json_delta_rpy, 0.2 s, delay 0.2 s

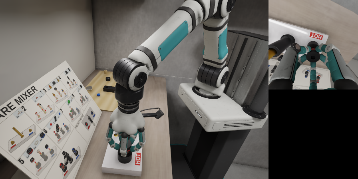R 521 295 92, 0 0 -100, 78 62 0, 34, tips 0 -24 146, 23 -7 146, 15 20 146, -15 21 146, -24 -8 146. Base. Camera 577 654 501, -17 -86 -48, -99 15 7

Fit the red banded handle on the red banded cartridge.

{"arm": {"position": {"x": -0.5, "y": -0.3, "z": -5.3}, "grip": 0.11, "middle": {"middle_x": -0.2, "middle_y": -1.0, "middle_z": -0.1}}}
